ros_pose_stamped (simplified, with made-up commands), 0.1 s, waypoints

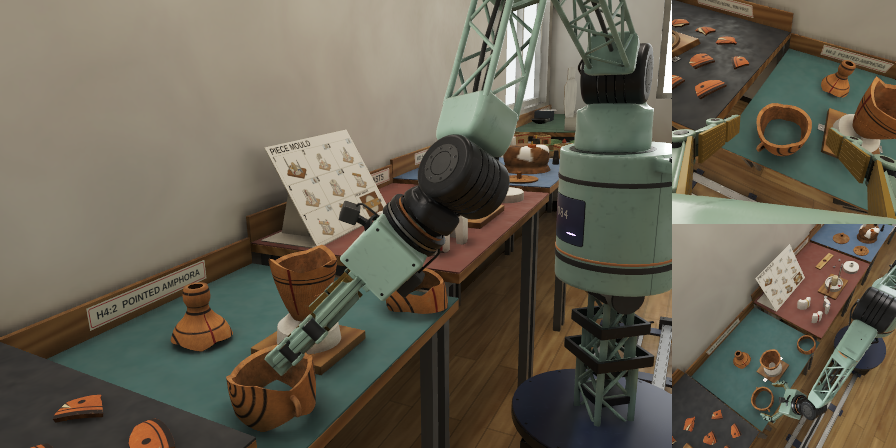R 873 519 857, 63 -33 -71, -45 -89 1, 159. Base. Camera 924 1305 1235, -14 -96 -26, -99 16 -5
pose: {position: {x: 0.8726, y: 0.5190, z: 0.8567}, orientation: {x: 0.899, y: -0.213, z: 0.370, w: 0.093}}
gripper: {position: 0.1588}
base: {forward: 0.0000, left: 0.0000, turn_left: 0.000}

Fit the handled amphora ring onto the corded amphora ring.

pose: {position: {x: 0.9017, y: 0.5031, z: 0.8048}, orientation: {x: 0.901, y: -0.211, z: 0.369, w: 0.091}}
base: {forward: -0.0004, left: -0.0002, turn_left: 0.000}
